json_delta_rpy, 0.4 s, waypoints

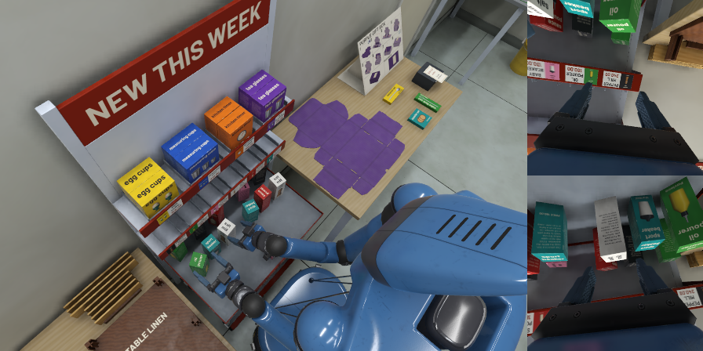R 501 64 874, 76 9 -64, -11 99 0, 73. L 476 251 957, 98 4 -18, -4 100 3, 79. Base. Camera 191 387 2160, 28 -40 -87, -74 -67 7

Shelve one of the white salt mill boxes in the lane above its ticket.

{"right": {"position": {"x": -0.2, "y": 0.4, "z": -25.1}}, "left": {"position": {"x": 0.2, "y": 0.0, "z": -24.7}}, "base": {"forward": 0.1, "left": -0.1, "turn_left": 0.0}}
